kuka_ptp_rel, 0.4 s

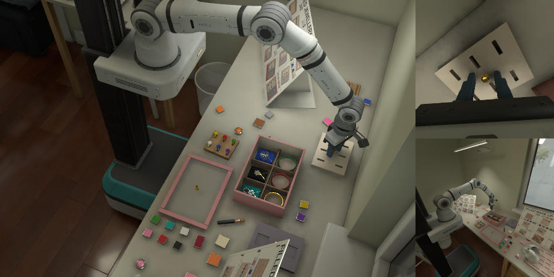R joints 1 71 64 0 46 29, 736 -11 30, -1 0 -100, -50 -87 1, 34. Torso joints 581. Base. Camera 677 -993 1279, -24 55 -80, 92 39 0

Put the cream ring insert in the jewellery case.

PTP_REL {A1 0.01, A2 0.08, A3 -0.15, A4 0.00, A5 0.12, A6 -0.01}
GRIP(0.0)
